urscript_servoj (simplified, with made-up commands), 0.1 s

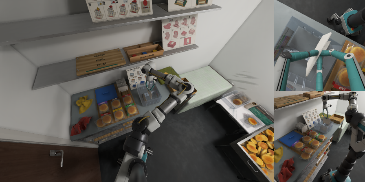R joints 66 129 -72 110 113 -96 -57, 82 -661 245, -18 22 -96, 78 63 0, 0, tips 0 -8 199, 4 3 199, -5 3 199. Torso joints 435. Base. Head -68 56. Camera 3 -78 1098, 21 -51 -83, -93 -37 0
servoj([1.1437, 2.2572, -1.2635, 1.9243, 1.9682, -1.6813, -0.9877])
rq_move(255)
set_thumb([0.000, -0.008, 0.199])
set_index([0.004, 0.003, 0.199])
set_middle([-0.005, 0.003, 0.199])
set_torso([0.435])
set_base([0.000, 0.000, 0.0000])
set_head([-1.1903, 0.9821])

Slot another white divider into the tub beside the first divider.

servoj([1.1520, 2.2518, -1.3596, 1.9522, 1.9259, -1.5879, -0.9910])
rq_move(252)
set_thumb([0.000, 0.003, 0.195])
set_index([-0.008, -0.005, 0.193])
set_middle([0.009, -0.005, 0.193])
set_base([0.000, 0.000, 0.0005])
set_head([-1.1881, 0.9825])
